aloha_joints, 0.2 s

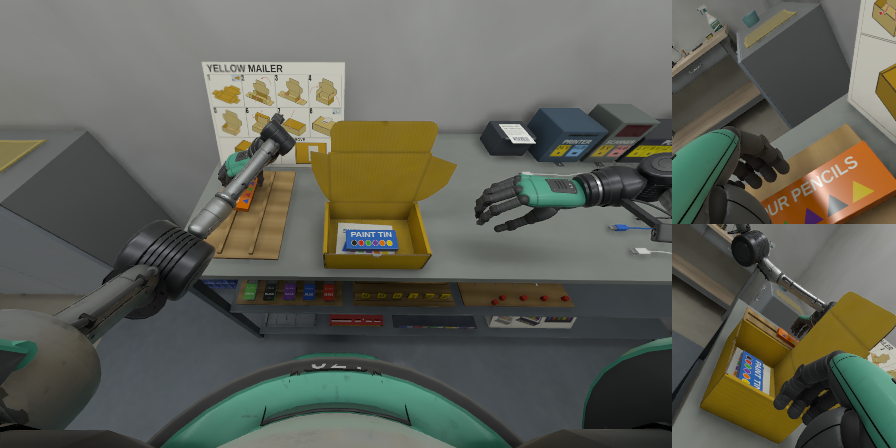R joints -5 67 8 96 128 -81 -83, 381 -326 986, 6 42 -91, 15 89 42, 37, tips 15 21 125, 21 73 126, 4 73 125, -12 73 121, -27 75 109. L joints 51 9 -35 57 -17 -105 104, 606 269 895, 11 19 -98, -3 -98 -19, 64, tips 15 -8 125, 21 -86 125, 4 -87 125, -13 -88 121, -27 -87 110. Torso joints 313. Base. Head 0 50. Camera 102 0 1360, 59 0 -80, 0 -100 0
[0.894, 0.154, -0.618, 1.000, -0.298, -1.841, 1.817, 0.66, 0.015, -0.008, 0.125, 0.021, -0.086, 0.125, 0.004, -0.087, 0.125, -0.013, -0.088, 0.121, -0.027, -0.087, 0.110, -0.087, 1.168, 0.142, 1.683, 2.243, -1.406, -1.440, 0.38, 0.015, 0.021, 0.125, 0.021, 0.073, 0.126, 0.004, 0.073, 0.125, -0.012, 0.073, 0.121, -0.027, 0.075, 0.109, 0.313, 0.000, 0.000, 0.000, -0.001, 0.874]

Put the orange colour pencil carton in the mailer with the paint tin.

[0.888, 0.144, -0.617, 0.955, -0.302, -1.800, 1.839, 0.68, 0.015, -0.006, 0.125, 0.021, -0.087, 0.125, 0.003, -0.088, 0.125, -0.013, -0.088, 0.121, -0.028, -0.089, 0.109, -0.087, 1.168, 0.143, 1.682, 2.243, -1.407, -1.440, 0.38, 0.015, 0.021, 0.124, 0.022, 0.072, 0.125, 0.004, 0.073, 0.125, -0.012, 0.074, 0.121, -0.027, 0.075, 0.109, 0.313, 0.000, 0.000, 0.000, 0.001, 0.873]
